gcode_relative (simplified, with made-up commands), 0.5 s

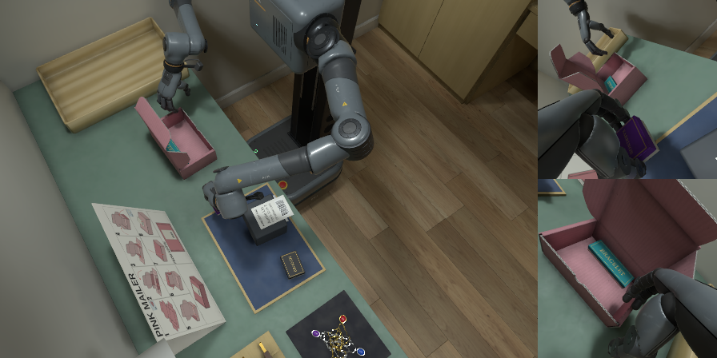R 440 -116 898, -23 -6 -97, 94 25 -24, 56, tips 17 11 124, 27 84 125, 6 84 125, -16 84 121. L 530 290 883, 12 -2 -99, 7 100 -1, 50, tips 16 -12 124, 26 -78 125, 6 -78 124, -14 -43 56. Base. Camera 684 800 2063, -25 -37 -90, -82 57 -1

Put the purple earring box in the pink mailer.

T1 G91 G1 X54.2 Y-80.8 Z34.9 A1.8 B-3.9 C13.0 S53.6
T1 M100 (thumb) -0.1 -0.7 0.0
T1 M100 (index) -0.3 0.3 -0.1
T1 M100 (middle) 0.0 0.9 0.0
T2 G91 G1 X-36.1 Y-102.6 Z19.7 A-0.1 B0.5 C2.1 S35.5
